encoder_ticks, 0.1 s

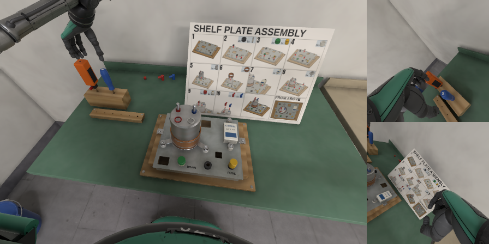R joints 49 68 -5 114 83 -99 11, 428 -331 411, 0 0 -100, 94 34 0, 10, tips 18 29 107, 17 65 108, 6 44 74, -10 40 66, -22 39 59. L joints 88 48 -75 70 46 -100 90, 599 426 265, 0 -1 -100, -26 -97 1, 70, tips 15 -4 124, 21 -89 125, 4 -90 125, -12 -90 122, -27 -88 109. Torso joints 308. Base. Head 8 48. Camera 105 11 558, 61 9 -78, 14 -99 -1
2609,2818,1994,3346,2994,923,2171,10,18,29,107,17,65,108,6,44,74,-10,40,66,-22,39,59,3050,2597,1189,2846,2572,907,3070,70,15,-4,124,21,-89,125,4,-90,125,-12,-90,122,-27,-88,109,308,0,0,2048,2141,2595

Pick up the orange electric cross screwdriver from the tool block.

2609,2818,1993,3346,2994,923,2171,11,18,29,107,17,65,108,6,44,74,-10,40,66,-21,40,59,3069,2548,1192,2678,2542,920,3051,70,15,-4,124,21,-90,125,4,-90,125,-12,-91,122,-28,-92,108,308,0,0,2048,2141,2595
